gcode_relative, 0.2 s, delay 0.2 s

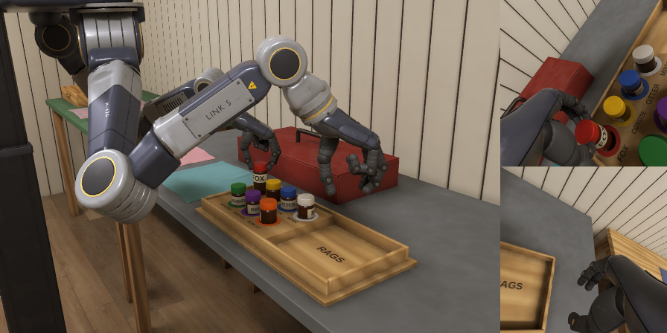R 333 -562 203, 0 0 -100, 92 -39 0, 42, tips 15 18 124, 24 76 125, 6 76 125, -10 40 66, -21 39 60. L 445 -137 106, 0 0 -100, -87 50 0, 29, tips 13 -26 124, 24 -69 125, 6 -70 125, -10 -43 56, -22 -42 51. Base. Camera -177 -1068 474, 51 80 -32, 84 -55 -4

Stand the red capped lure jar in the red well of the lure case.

T2 G91 G1 X-0.2 Y0.2 Z-4.8 A0.0 B0.0 C0.0 S14.4
T2 M100 (thumb) 0.9 0.0 -0.1
T2 M100 (index) -0.8 0.9 -0.8
